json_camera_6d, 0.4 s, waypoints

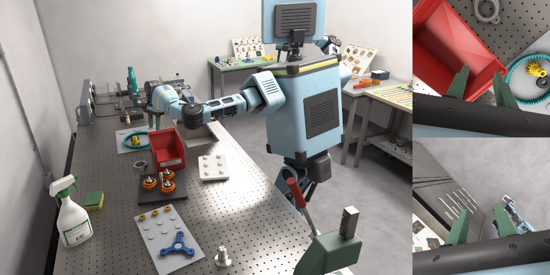R 481 -485 1901, -4 80 60, 98 15 -14, 41. L -272 -57 1580, -3 93 37, -78 -25 57, 42. Base. Camera 833, -5 -89 -46
{"right": {"position": [0.481, -0.485, 1.901], "rotation": [0.199, -0.582, 0.789, 0.979, 0.148, -0.138], "gripper": 0.041}, "left": {"position": [-0.272, -0.057, 1.580], "rotation": [-0.621, 0.272, -0.735, -0.783, -0.253, 0.568], "gripper": 0.042}, "base": [0.000, 0.000, 0.000]}

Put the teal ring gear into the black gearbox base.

{"right": {"position": [0.482, -0.485, 1.902], "rotation": [0.208, -0.582, 0.786, 0.978, 0.152, -0.146], "gripper": 0.041}, "left": {"position": [-0.301, -0.079, 1.670], "rotation": [-0.433, 0.379, -0.818, -0.901, -0.158, 0.404], "gripper": 0.042}, "base": [0.000, 0.000, 0.000]}
